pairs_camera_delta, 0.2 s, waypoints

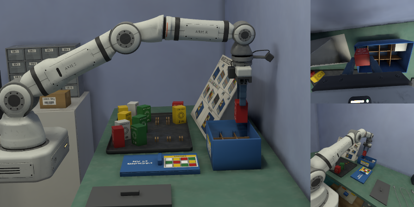R 288 -13 1582, 4 95 32, -2 32 -95, 44. Base. Camera 520, -4 -98 -22

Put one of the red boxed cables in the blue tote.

position x=+4 y=+28 z=+9 rotation rx=+0.9 ry=-0.2 rz=+0.6 grip=-10 | base forward=+0 left=+0 turn_left=+0.0
